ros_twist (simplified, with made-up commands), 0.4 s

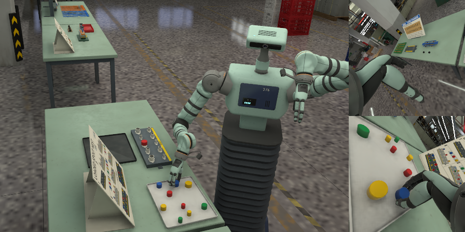R 447 -335 21, 1 0 -100, 93 -38 1, 30, tips 13 15 105, 17 57 106, 3 57 106. L 523 121 484, 0 0 -100, -100 0 0, 81, tips 13 10 103, 18 -89 104, 3 -90 105. Base. Camera 1806 -103 1056, -88 -16 -44, -20 98 4

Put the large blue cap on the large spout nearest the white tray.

right_twist: {linear: {x: 0.000, y: 0.000, z: 0.016}, angular: {x: 0.00, y: 0.00, z: 0.00}}
right_gripper: {position: 0.013}
right_thumb: {thumb_x: 0.003, thumb_y: 0.026, thumb_z: -0.007}
right_index: {index_x: 0.000, index_y: -0.014, index_z: -0.007}
right_middle: {middle_x: 0.000, middle_y: -0.003, middle_z: -0.004}
left_twist: {linear: {x: 0.000, y: 0.000, z: 0.000}, angular: {x: 0.00, y: 0.00, z: 0.00}}
left_gripper: {position: 0.081}
left_thumb: {thumb_x: 0.000, thumb_y: 0.000, thumb_z: 0.000}
left_index: {index_x: 0.000, index_y: 0.000, index_z: 0.000}
left_middle: {middle_x: 0.000, middle_y: 0.000, middle_z: 0.000}
cmd_vel: {linear: {x: 0.000, y: 0.000}, angular: {z: 0.000}}
